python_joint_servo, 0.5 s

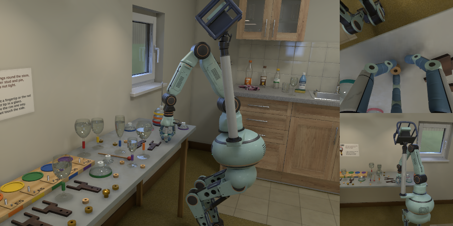R joints -32 16 129 -13 27 2, 287 196 16, -1 0 -100, 76 66 0, 32, tips 0 -8 146, 25 14 147, -31 18 147. Torso joints 154. Base. Camera -323 1780 611, 34 -91 -24, -93 -36 4
arm.servo_j([-0.558, 0.278, 2.244, -0.230, 0.468, 0.041])
arm.gripper.move(0.032)
arm.move_thumb(0.000, -0.008, 0.146)
arm.move_index(0.025, 0.014, 0.147)
arm.move_middle(-0.031, 0.018, 0.147)
torso.move(0.154)
base.move(0.000, 0.000, 0.000)

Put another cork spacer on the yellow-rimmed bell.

arm.gripper.move(0.025)
arm.move_thumb(0.000, -0.007, 0.147)
arm.move_middle(-0.022, 0.012, 0.147)
